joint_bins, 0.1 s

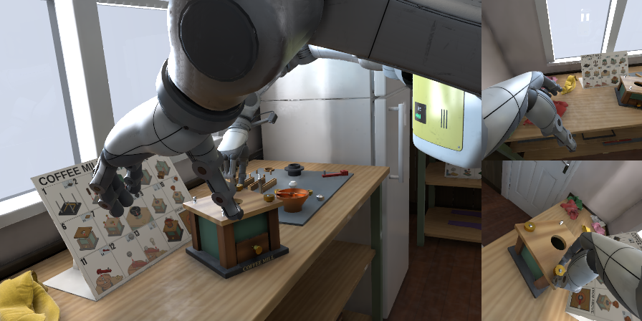R joints 78 81 -103 108 -59 26 135, 530 -250 156, 0 0 -100, 48 88 0, 13, tips 15 31 134, 16 70 136, 7 49 68, -11 47 60. L joints 22 79 0 105 110 -67 12, 582 419 342, -9 -50 -86, -94 33 -10, 104, tips 9 10 133, 25 -112 135, 6 -113 135, -11 -113 131. Torso joints 755. Base. Camera 514 845 473, 0 -97 -23, -100 2 -8

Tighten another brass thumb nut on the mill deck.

122 121 139 116 140 156 87 39 128 126 128 128 130 128 128 128 129 128 128 128 128 128 128 128 128 128 128 255 128 128 128 128 128 128 128 128 128 128 128 128 128 128 128 128
